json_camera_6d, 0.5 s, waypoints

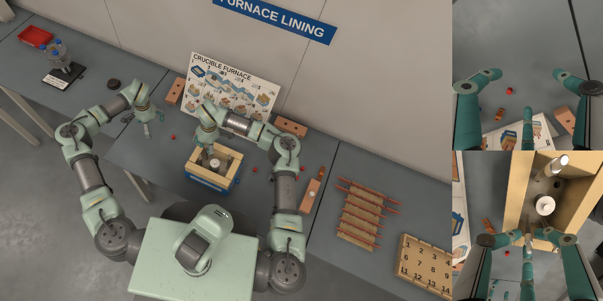R -79 -18 1152, -9 47 88, -64 64 -42, 25, tips 0 -20 146, 18 10 146, -18 10 147. L -338 -112 1237, -5 44 89, -90 -40 15, 94, tips 0 55 147, 48 -28 147, -48 -27 147. Base. Camera 1953, 6 -45 -89
{"right": {"position": [-0.079, -0.018, 1.152], "rotation": [0.760, 0.602, -0.243, -0.643, 0.644, -0.415], "gripper": 0.025, "thumb": [0.000, -0.020, 0.146], "index": [0.018, 0.010, 0.146], "middle": [-0.018, 0.010, 0.147]}, "left": {"position": [-0.338, -0.112, 1.237], "rotation": [-0.425, 0.801, -0.422, -0.904, -0.403, 0.145], "gripper": 0.094, "thumb": [0.000, 0.055, 0.147], "index": [0.048, -0.028, 0.147], "middle": [-0.048, -0.027, 0.147]}, "base": [0.000, 0.000, 0.000]}

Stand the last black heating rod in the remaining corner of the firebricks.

{"right": {"position": [-0.074, -0.032, 1.127], "rotation": [0.760, 0.602, -0.243, -0.643, 0.644, -0.415], "gripper": 0.026, "thumb": [0.000, -0.021, 0.146], "index": [0.018, 0.011, 0.147], "middle": [-0.018, 0.010, 0.147]}, "left": {"position": [-0.338, -0.112, 1.237], "rotation": [-0.425, 0.801, -0.422, -0.903, -0.404, 0.144], "gripper": 0.095, "thumb": [0.000, 0.055, 0.147], "index": [0.048, -0.028, 0.146], "middle": [-0.048, -0.027, 0.147]}, "base": [0.000, 0.000, 0.000]}
